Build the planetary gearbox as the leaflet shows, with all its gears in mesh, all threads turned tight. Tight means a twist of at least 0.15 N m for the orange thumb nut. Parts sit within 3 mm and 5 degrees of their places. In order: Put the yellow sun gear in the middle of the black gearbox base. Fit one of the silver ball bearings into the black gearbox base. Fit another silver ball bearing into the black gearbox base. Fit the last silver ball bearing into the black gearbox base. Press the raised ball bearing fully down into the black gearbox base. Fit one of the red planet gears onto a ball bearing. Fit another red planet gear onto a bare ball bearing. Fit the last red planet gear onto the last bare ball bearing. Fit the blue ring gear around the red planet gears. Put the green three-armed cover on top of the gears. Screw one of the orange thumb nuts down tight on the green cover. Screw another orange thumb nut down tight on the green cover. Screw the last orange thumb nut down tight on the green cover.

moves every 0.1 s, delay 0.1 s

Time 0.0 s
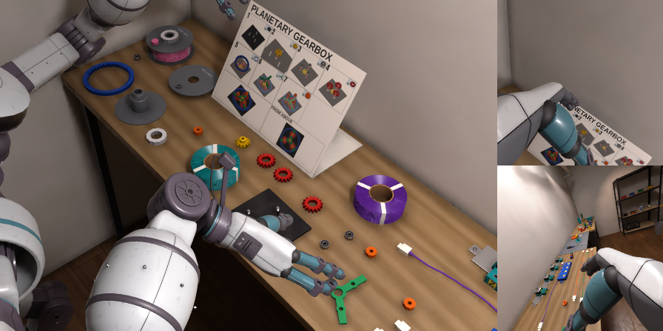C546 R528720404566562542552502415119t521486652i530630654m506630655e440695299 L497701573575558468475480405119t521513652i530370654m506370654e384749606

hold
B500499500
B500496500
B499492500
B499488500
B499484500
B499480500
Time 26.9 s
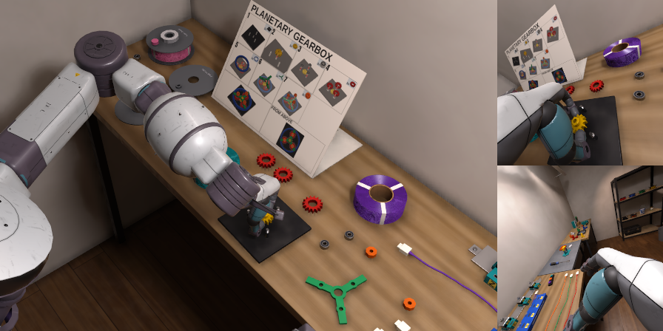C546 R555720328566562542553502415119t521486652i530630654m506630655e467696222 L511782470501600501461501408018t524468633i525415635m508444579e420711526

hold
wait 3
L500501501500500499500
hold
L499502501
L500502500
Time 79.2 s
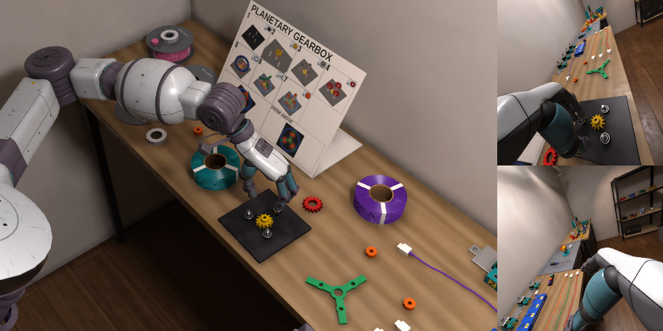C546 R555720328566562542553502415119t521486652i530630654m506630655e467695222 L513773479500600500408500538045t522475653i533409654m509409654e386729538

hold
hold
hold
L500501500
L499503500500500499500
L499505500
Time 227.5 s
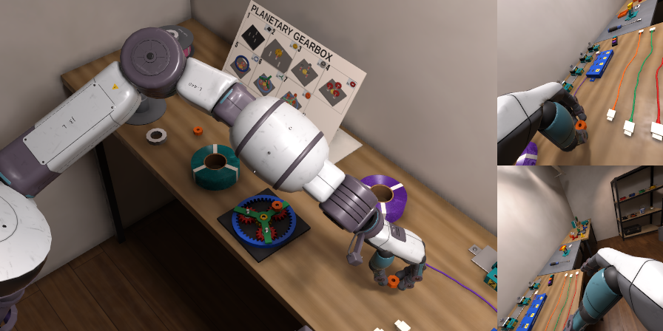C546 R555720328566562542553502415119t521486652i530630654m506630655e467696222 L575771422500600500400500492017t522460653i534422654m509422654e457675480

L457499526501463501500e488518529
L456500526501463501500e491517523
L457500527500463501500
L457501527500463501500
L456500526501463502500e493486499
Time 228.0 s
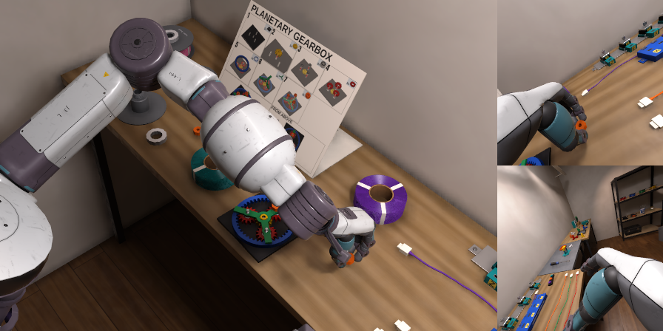C546 R555720328566562542553502415119t521486652i530630654m506630655e467696222 L553770436501600499425501433017t522460653i534422654m509422654e450681494

L456501526501463502500t502490497i499505498m499506498e493482496
L457500526501463502500e493487499
L457501526500463502500e493495504
L457501527500463503500e492498507
L459502526500463503500e493501508
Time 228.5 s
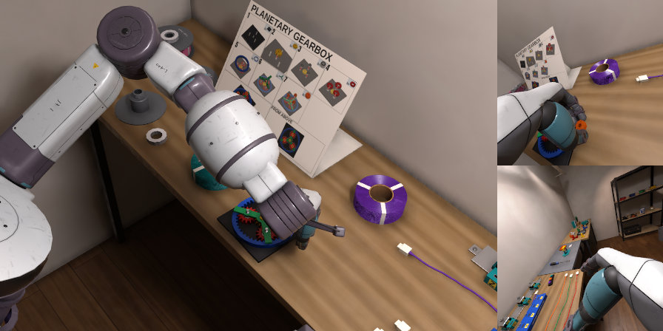C546 R555720328566562542553502415119t521486652i530630654m506630655e467696222 L530770449502600500482500402017t522460652i534422654m509423654e445675495

L464503522500463502500e495503507
L472505517500465502500e499506505
L483508510500468502500e505509501
L492509504500476502500e508509498
L497507501500487502500
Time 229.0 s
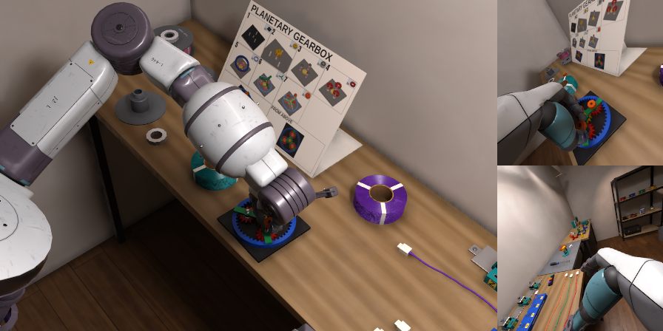C546 R555719328566562542553502415119t521486652i530630654m506630655e467696222 L514772460502600500544499410017t522459652i534422654m509423654e442677499

hold
hold
hold
hold
hold
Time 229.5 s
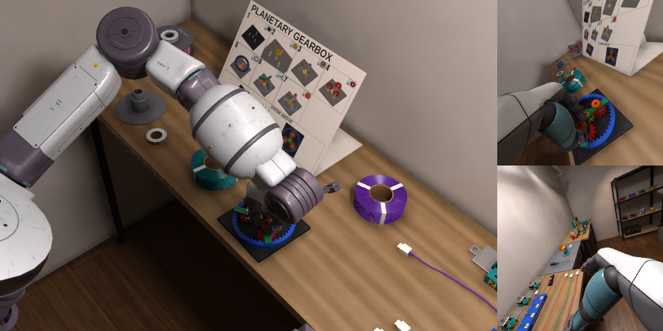C546 R555720328566562542553502415119t521486652i530630654m506630655e467696222 L513774460500600501554500416017t522459652i534422654m509423654e443678499

hold
L499501499499500501500
hold
L500502499
L500502500
L500502500
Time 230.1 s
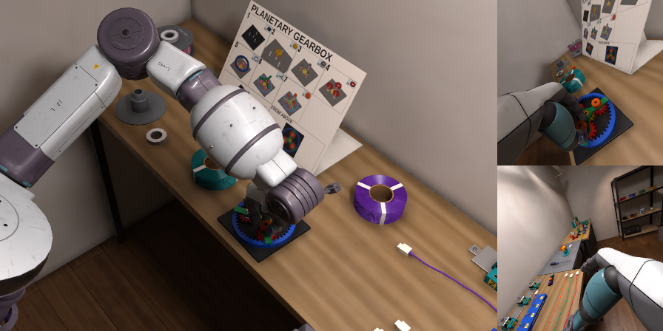C546 R555720328566562542553502415119t521486652i530630654m506630655e467696222 L512774460500600500554500416017t522459652i534422654m509423654e444679499

L500502500t500491497i499505499m500505498
L500502500
L500502500
L500502500
hold
hold
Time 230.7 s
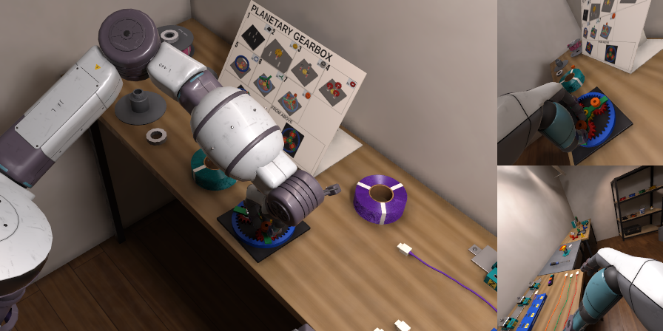C546 R555720328566562542553502415119t521486652i530630654m506630655e467696222 L512775460500600500554500416016t522460652i534422654m509424653e444679499

L499501500500523499500
L499502500500546499500t501486496i499507498m500505498e478491515
L498502500500557499500t501485496i499508498m500506498e468503530
L499502501500558499500e462522542
L500502502500558499500t501485496e454530548
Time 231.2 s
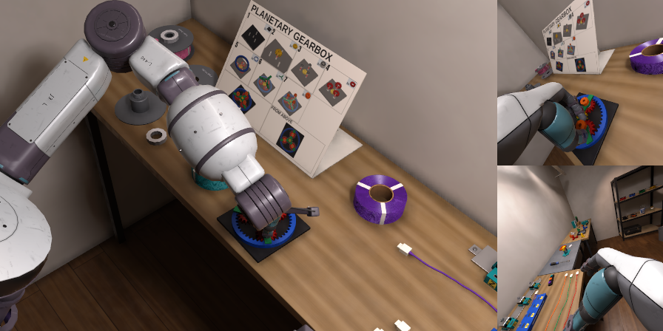C546 R555719328566562542553502415119t521486652i530630654m506630655e467696222 L512775460500600500495500400016t522459652i534422654m509423653e437678505

L500502502499558499500
L500502501499558500500e443517539
L500502501499556499500
L500502501499551499500e448517528
L500502501499547499500
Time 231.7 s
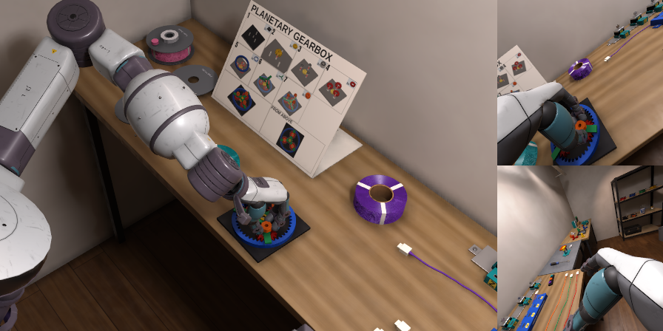C546 R555719328566562542553502415119t521486652i530630654m506630655e467696222 L512775460499600501413500451015t521459652i534424654m509423653e411689525

L501502501499543499500e464512516
L501502501499538500500
L501502500499535500500
L501502500498533500500
L501502500498532500500
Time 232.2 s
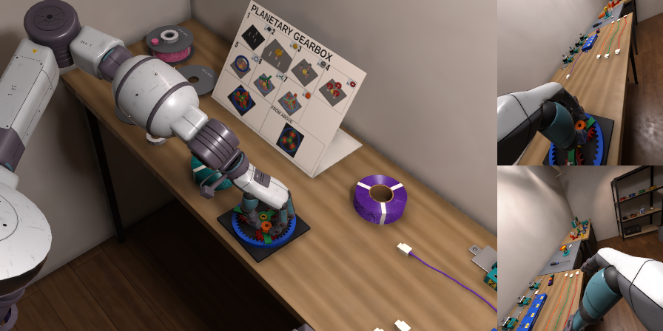C546 R555720328566562542553502415119t521486652i530630654m506630655e467696222 L512775461500600501402499520015t521460653i534424654m509424653e396695532

L501502500499532500500t503484495e498526507
L502502499499532500500e503539508
L501502500499532500500e508544506
L501502500499534500500
L501502500500537500500
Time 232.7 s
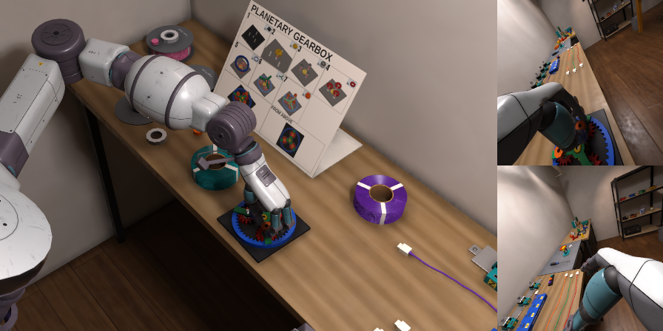C546 R555720328566562542553502415119t521486652i530630654m506630655e467696222 L512775461500600501428500569015t521459652i534424654m509424653e396709535

L501501499500539501500
L501502499500544501500e537515489
L501502499500550501500e545510484
L501501499500554501500
L501501498501557501500e555504474
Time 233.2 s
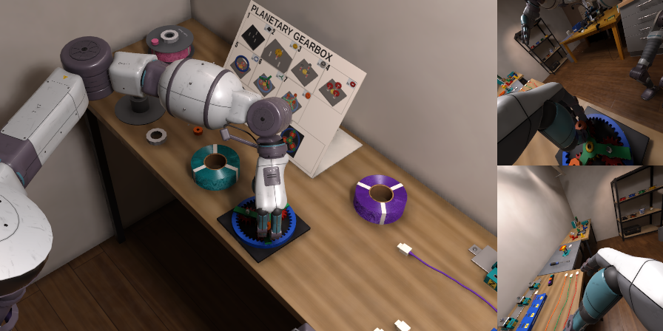C546 R555720328566562542552502415119t521486652i530630654m506630655e467696222 L512775461501600501498499600015t521459652i534423654m509424653e410718531

L501502498501558502500e555497470
L501501498501558502500t503486496i498506498m500505499e552491468
L500501498501558501500t501493498i499503499m500502499e546492469
L500501497502558501500t499500500i501500500m500499500e538476469
L500499498502542501500t499500500i501500500e526467475
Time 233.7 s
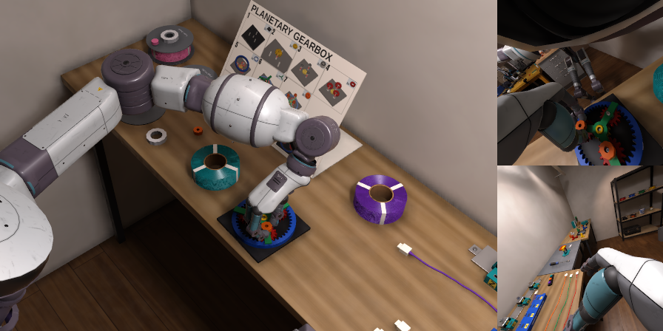C546 R555720328566562542552502415119t521486652i530630654m506630655e467696222 L513776460502600499584499554017t522460653i533423654m509424653e435717518

L500496499502519501500t499500500i500499500e513472485
Re499500499 L499497501501489501500t500500499i499499500m500499500e496481500
Re499500500 L499498501500463500500t500501499i499498500m500498500e481490513
L499499502500448500500t500503499i500495500m500496500
L499499502499443500500t500504500i500496500
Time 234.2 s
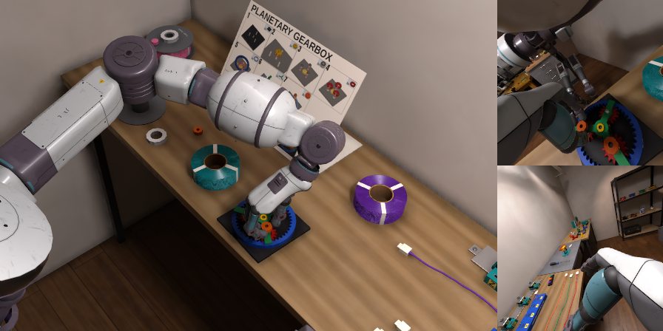C546 R555720328566562542553502415119t521486652i530630654m506630655e467695222 L513775460500600501581499559021t521463652i534421654m509421653e439706513

L499499502499442499500m500497500e452504531
L499499501499443499500m500498501
L499498501499444499500t500502501i500499500m500498501e447495526
L499499501498445499500e447490522
L499499501498449498500
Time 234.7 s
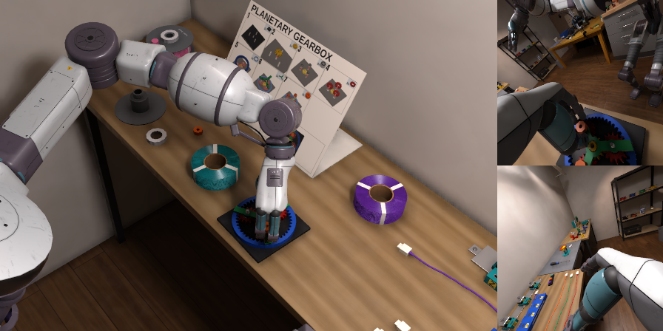C546 R555720328566562542553502415119t521486652i530630654m506630655e467696222 L513775461499600502493498600030t521467653i534417654m509417654e416706527

L498499500498455498500e460484511
L499499499499459498500
L500499499499463498500e476475501
L499500499499468499500
L499499500499472499500
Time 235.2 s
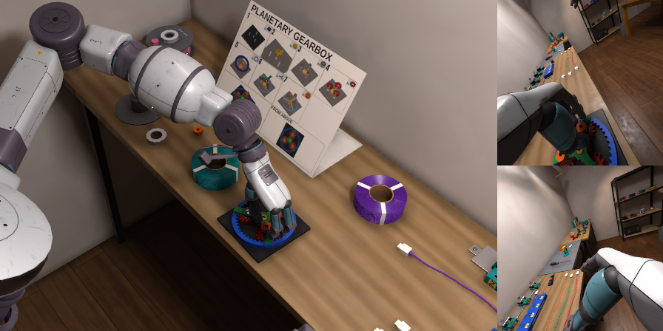C546 R555720328566562542553502415119t521486652i530630654m506630655e467695222 L512775461499600500427499568031t521468653i534416654m509417654e398696531

L499500500500473499500e492481496
L499500499500472499500e495494499
L499500499501471500500e499508503
L500500500501471500500e502516505
L500500500500471499500e505522505
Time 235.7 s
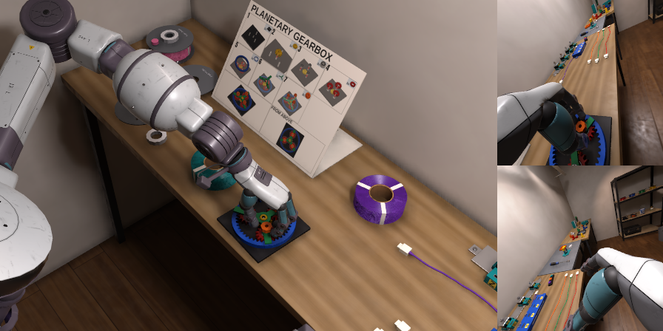C546 R555720328566562542553502415119t521486652i530630654m506630655e467695222 L512774460499600500403499524031t521468653i534416654m509417654e395691531

L500500500500466499500e512527504
L500500500501460499500e523531501
L500500499501455500500e535522494
L500501498501451500500
L501500498501447500500
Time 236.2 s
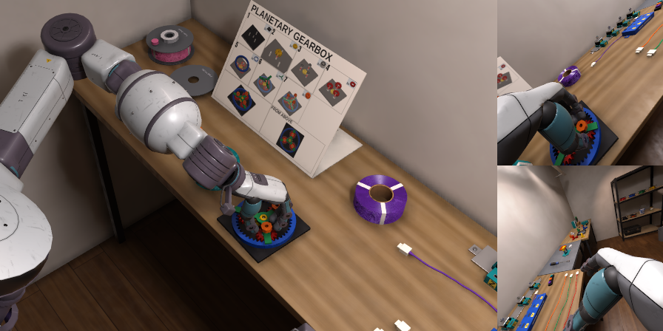C546 R555720328566562542553502415119t521486652i530630654m506630655e467695222 L512775460500600499410500456031t521468653i534416654m509417654e403703532

L501499498501445501500e559486469
L501500498501444501500e558482465
L501500498502444502500e555475460
L500501498502444502500e548464456
L501500499501443502500e540460455
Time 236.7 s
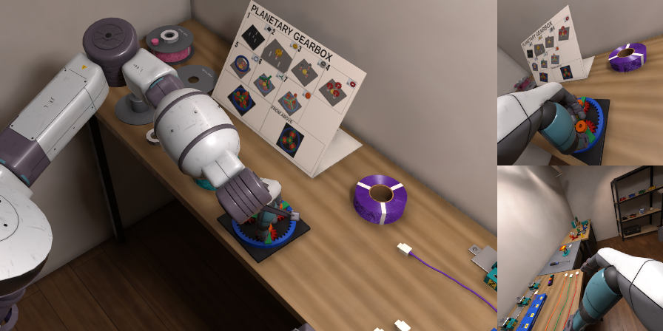C546 R555720328566562542552502415119t521486652i530630654m506630655e467695222 L512775460502600499487499401031t521468653i534416654m509417654e430697518

L501499499501448502500e531468461
L501499499501468502500
L500499500
L499500501500498501500
hold
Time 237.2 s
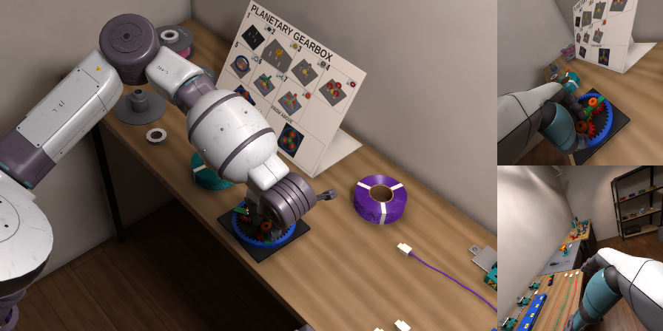C546 R555720328566562542553502415119t521486652i530630654m506630655e467695222 L512775460501600500544500410031t521468653i534416654m509417654e442685503

hold
hold
L500500499500502500500e499496499
L499500500500512500500e495495502
L499499500500522501500
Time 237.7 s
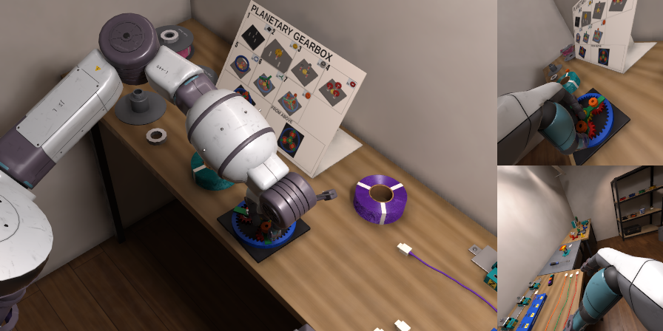C546 R555720328566562542553502415119t521486652i530630654m506630655e467695222 L512775459501600500542500409031t521468653i534416654m509417654e442685503

L499498500500528501500
L499499500500528500500t500498500i500501500m501502500e484495511
L499501500500522500500t500494500i500504500m501505500
L499502500500516500500m500505500
L500502500500513499500t500495500i500505500m500505500
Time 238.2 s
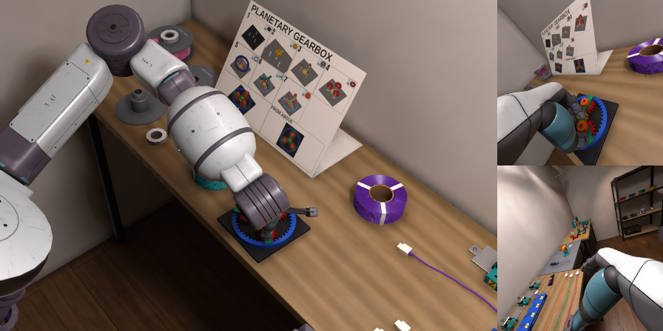C546 R555720328566562542553502415119t521486652i530630654m506630655e467696222 L512775460499600500500500400025t521465653i534418654m509420654e436683507

L500501500500511499500t500499500i499500500m500501500e491498506
L500501500499509500500t501497499i499501499m500501499
L500500500500511500500t501491497i499504498m500503498
L500500500500523500500t502485495i499507498m499506497
L500500501500538500500t501491497i500505499m500504498e467517530
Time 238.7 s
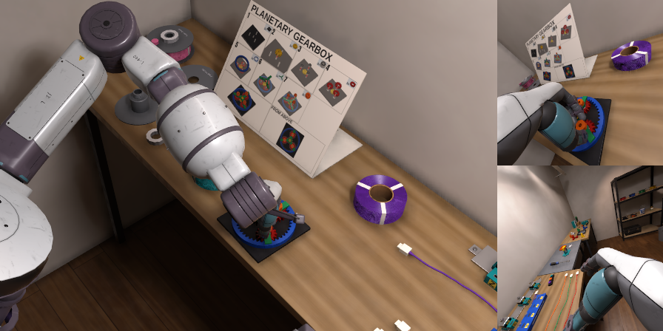C546 R555720328566562542553502415119t521486652i530630654m506630655e467696222 L512775459499600501478501402017t522459652i533421654m509423654e432683510

L499500501499547500500m500504499e456532540
L499500502499550499500t500490497i499506498m500505498e449536541
L499500502499550499500t500488497i499507498m500506498
L500500501499550499500e448521528
L500499501499547499500t500487496
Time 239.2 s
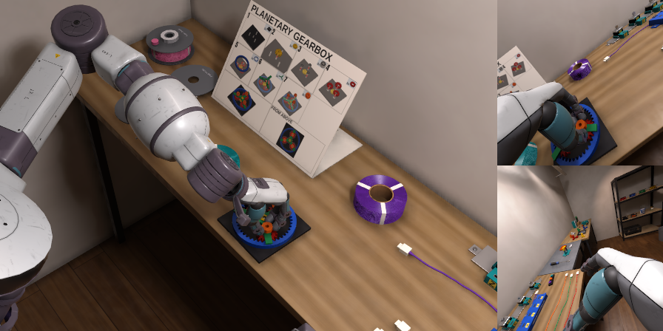C546 R555720328566562542553502415119t521486652i530630654m506630655e467695222 L512775460499600502412500452015t522458652i533421654m509424653e411695526

L500499501499542499500m499506498e463511515
L500500501498539500500m499507498
L501500501498536500500
L501500501498534500500
L501499500499532500500e495507503
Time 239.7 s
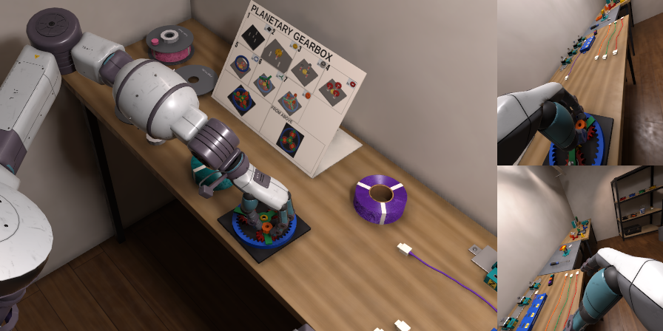C546 R555720328566562542553502415119t521486652i530630654m506630655e467696222 L512775460500600501403500522015t522458652i534422654m508424654e395701533

L501499500499532500500e502514502
L501499500499532500500e505529504
L501500501500533500500e510534504
L500500501500534501500i499507498
L500499501500537501500
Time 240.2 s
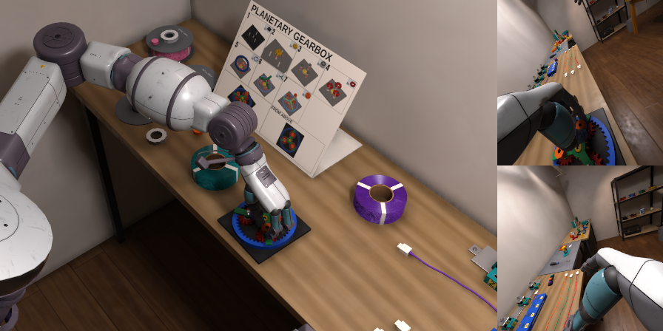C546 R555720328566562542553502415119t521486652i530630654m506630655e467695222 L512775460501600501431500572015t522458652i534422654m508424654e396711535

L501499500500540501500
L501500500500545501500e538513488
L501500500501550501500
L501499499501554501500e551504478
L501499499501555501500
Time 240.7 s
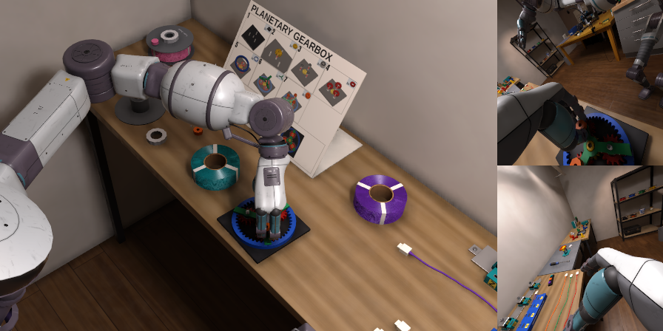C546 R555720328566562542552502415119t521486652i530630654m506630655e467695222 L512776461502600500503500600015t522458652i534422654m508424654e411720531

L501499499502555502500e552494471
L501500499502555502500e550490469
L501499499503555501500t500494499i499503500m500503499e544490470
L500499498503554501500t500501500i500499500m500500501e538478470
L500498499503541501500m500499500e527467475
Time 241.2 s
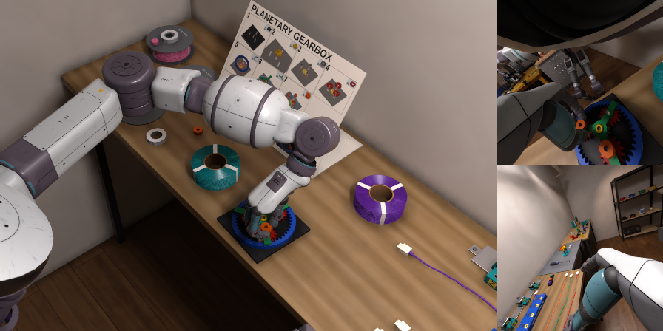C546 R555720328566562542552502415119t521486652i530630654m506630655e467695222 L513776460502600498585500553015t522459652i534421654m508424654e436718518

L500495500502520501500e513470485
L499496501502491501500t500500499i500499500m500499500e496478499
Re501503500 L499497502501464500500t500501500m500498500e482488512
L499499503501449500500t500503500i500496500m500496500
L499501503500444500500
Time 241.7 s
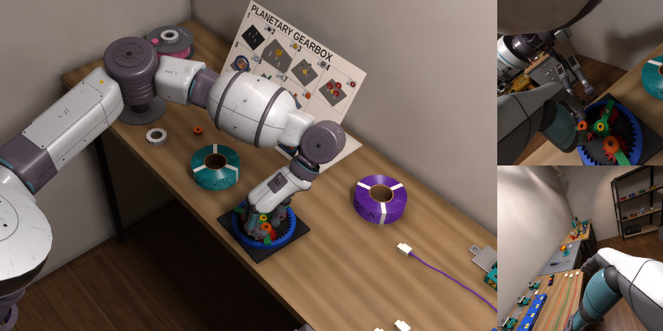C546 R555720328566562542553502415119t521486652i530630654m506630655e467695222 L513774460501600500582499557019t522461652i534419654m508422654e439706514

L499500502499443500500t500504500m500496500
Re500499500 L499499501499442499500t500504500m500497500e448500530
L498499501499443499500e447493526
L498498500499444499500t499503501i500501501m501498500
L498500500498448499500e450488518
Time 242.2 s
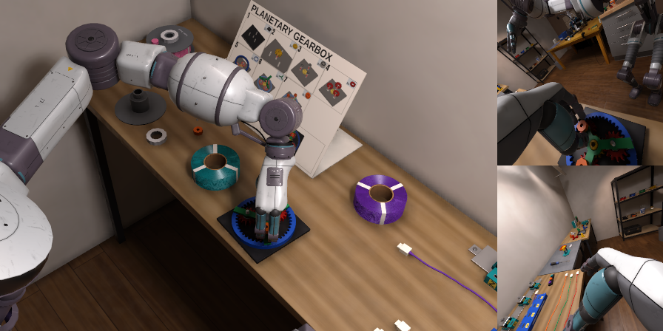C546 R555720328566562542553502415119t521486652i530630654m506630655e467696222 L513775461500600502495498600029t522466652i534416654m508417654e416707527

L499500500498454498500
L499500500499459498500e468480506
L499500499499464499500i500499500
L499499499499468499500e483474498
L499499499500470499500
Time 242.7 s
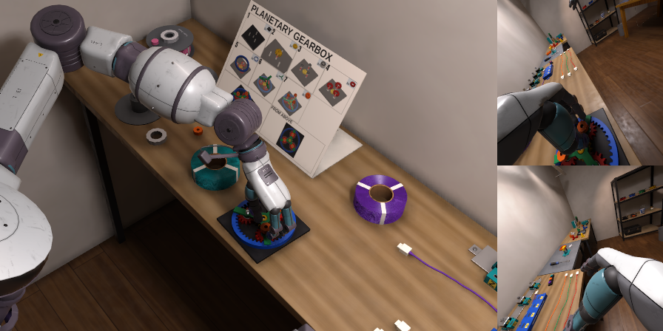C546 R555720328566562542553502415119t521486652i530630654m506630655e467696222 L512774461500600501428499569031t521468653i534417655m509416654e398698532

L499499499500471499500e491481497
L498500499500471499500e494499501
L499501500500470500500e497512505
L499501500501470500500e503520505
L501500499501469499500e508525505
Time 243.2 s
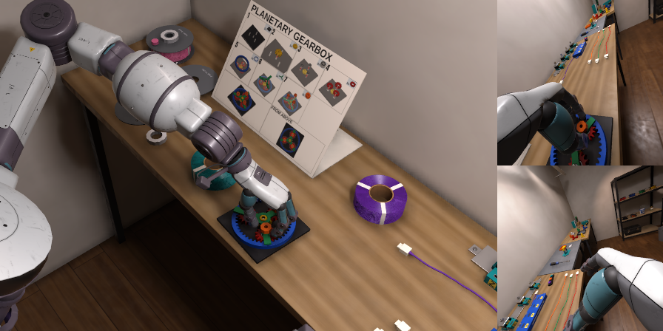C546 R555720328566562542553502415119t521486652i530630654m506630655e467696222 L512774460499600500403499523031t521468653i534416655m509416654e394693531

L500500499501463499500e516529503
L500500499500457499500e528527497
L500500499501452500500
L501500499501449500500
L501500498501446500500e556490474
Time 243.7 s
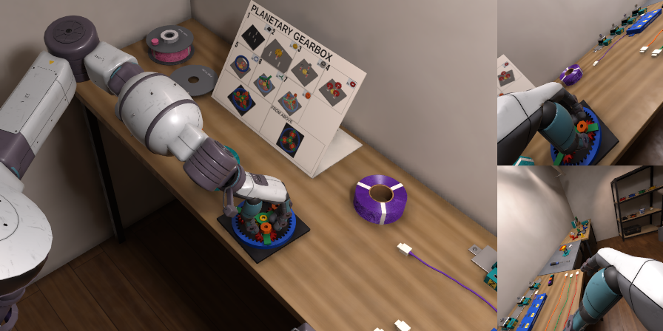C546 R555719328566562542553502415119t521486652i530630654m506630655e467696222 L512774460500600499412499452031t521468653i534416655m509416654e405704531

L501500498501444500500e559490469
L501500498502443501500e558479463
L501501498502443502500e554465456
L501501498501443502500e545457454
L501499499501444502500e537461456
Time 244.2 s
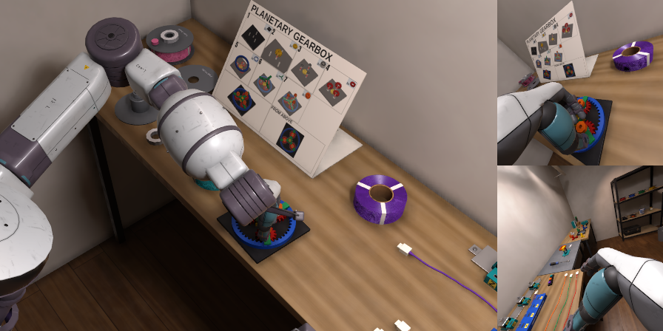C546 R555720328566562542552502415119t521486652i530630654m506630655e468696222 L512775459501600499493499400031t521468653i534416655m509416654e431696516

L500499500501454502500e527476467
L500499500501474501500
hold
hold
hold
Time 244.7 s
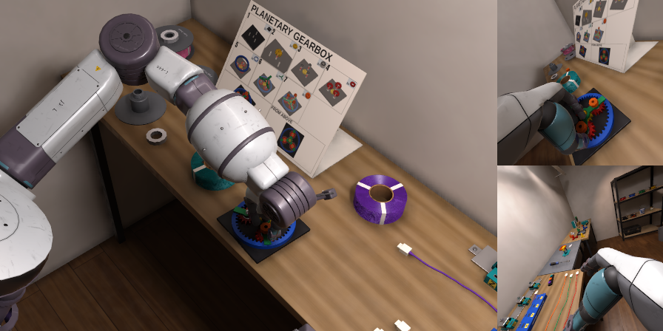C546 R555720328566562542553502415119t521486652i530630654m506630655e467696222 L512775460501600500545499411031t521468653i534416655m509416654e442685504

L500500499501500501500t500496500i500504500m500503500
Lt500495500i500506500m500505500
L500501499t500495500i500506500
L499501500500501500500t500495500i500506500m500505500
L499500500500503500500t500499500i500502500m500501500
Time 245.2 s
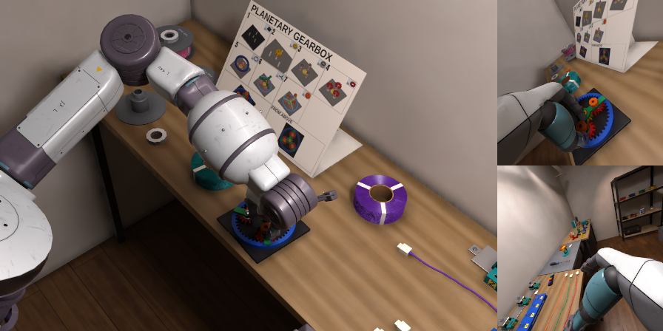C546 R555720328566562542553502415119t521486652i530630654m506630655e467696222 L512775459500600501545501411022t521463653i534421655m509421654e443685503

L500500500500508500500t500497499i499503499m500501499
L500500500500524500500t501492497i499505498m500503498e489495507
L499500500500540500500
L498499501500551500500t501492498e468492522
L499499501500555500500t500491498i499505498m499503499
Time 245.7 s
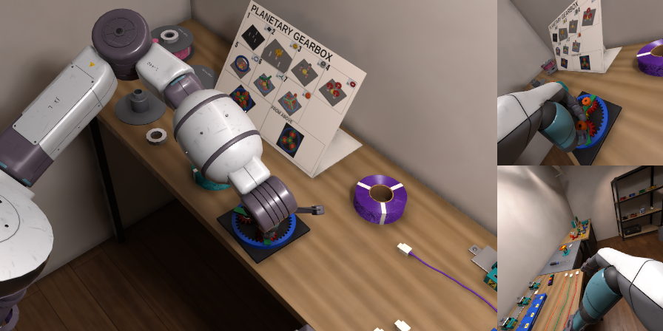C546 R555720328566562542553502415119t521486652i530630654m506630655e467696222 L512775459499600501505501400017t522460652i534424655m509423653e439684506

L499500501500556500500t500489497i499506498m499504499e453517540
L499500502499556499500t500487496i499507498m499505498
L499500503499556499500t501487496i499508498m500506498e441520539
L499499502499554499500t501486496
L500499502499550499500t501485496i499508498e449517526
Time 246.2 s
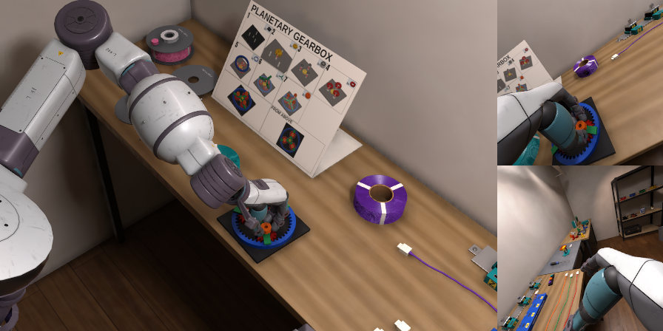C546 R555720328566562542553502415119t521486652i530630654m506630655e467696222 L512775460499600502418500442015t522460652i534424654m508424653e415690523

L500500502499545499500m500506498
L500500502499541499500e465512515
L501500502498537500500
L501500501498534500500
L501500501498532500500e489507505
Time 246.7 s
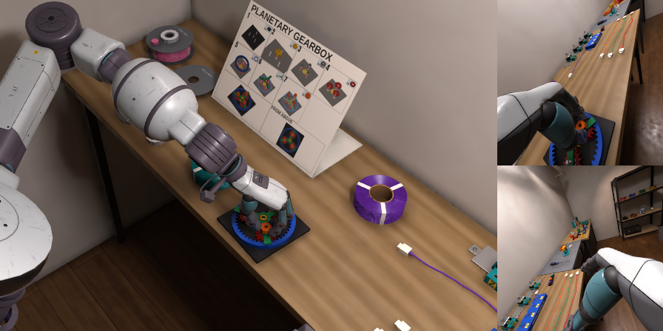C546 R555720328566562542553502415119t521486652i530630654m506630655e467696222 L511775460500600502401500514014t521459653i534424655m509424653e396696532

L501500501499531500500e495514505
L502499501499530500500e501529506
L502500501499530500500e505537506
L501500501499531500500e510539505
L501499501499534501500
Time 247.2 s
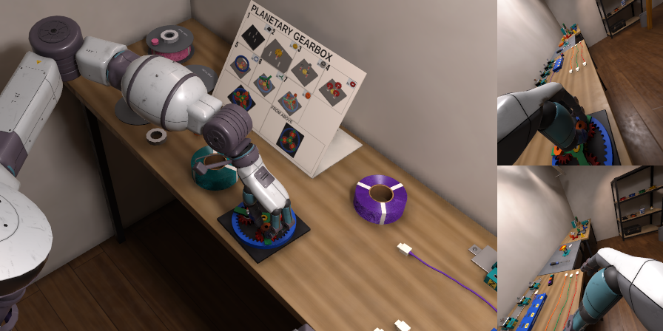C546 R555720328566562542553502415119t521486652i530630654m506630655e467696222 L512775460502600501424501564014t521459653i534425655m509424653e394707535

L501500501499537501500
L501499500500539501500
L501499500500545501500e538512488
L501500500500551501500
L502500500500555501500e554506477
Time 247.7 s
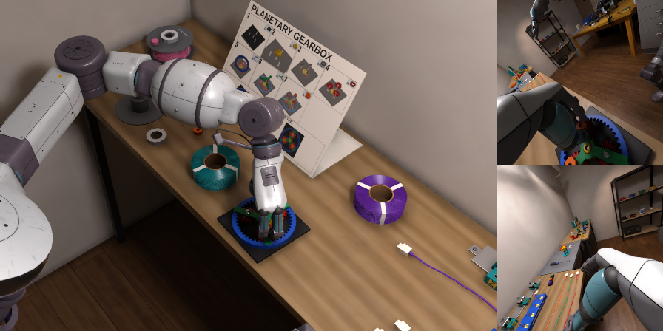C546 R555719328566562542552502415119t521486652i530630654m506630655e467696222 L512775461502600500485500599014t521459653i534424655m509424653e407718533

L502499499501556502500
L502499499502556502500i498509497e556495469
L501500498502557501500t501489497i498507498m500505499e551490468
L501499498502557501500t500496499i499503499m500502499e546488468
L501499498502554501500t500501500i500499500m500499500e538473469
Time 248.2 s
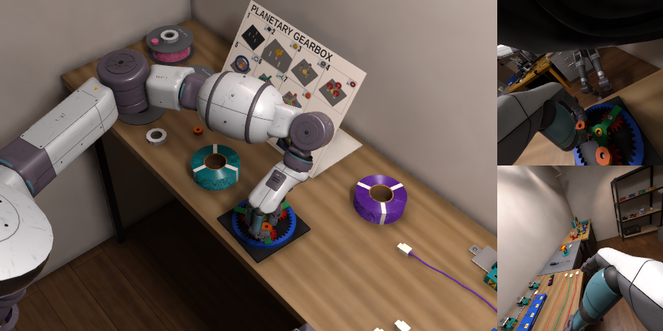C546 R555720328566562542552502415119t521486652i530630654m506630655e467696222 L513776460502600498576500565015t521459653i534424655m509424654e432719520

L500497499502536502500e524467477
L500494499502513501500i500499500m500498500e509470488
L499496501501483501500t499500500e493482503
L499497501501459500500t500502500i500498500m500497500e478493516
L499499502500446500500t500506500i500493500m500494501
